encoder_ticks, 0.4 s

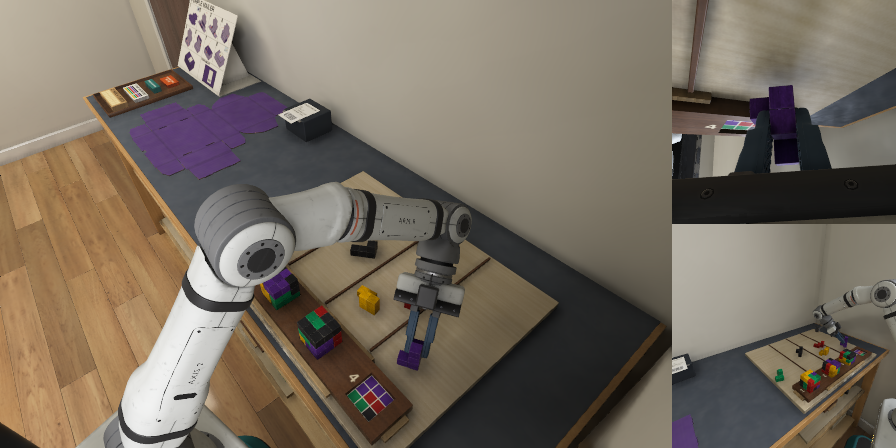R joints 20 30 92 -25 96 -31, 444 -241 66, -67 -20 -71, 29 -96 0, 18. Torso joints 289. Camera 89 -397 725, 54 49 -69, 62 -78 -6
2277,2390,3089,1762,3139,1697,18,289

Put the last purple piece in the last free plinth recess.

2303,2237,3203,1809,2972,1549,10,289
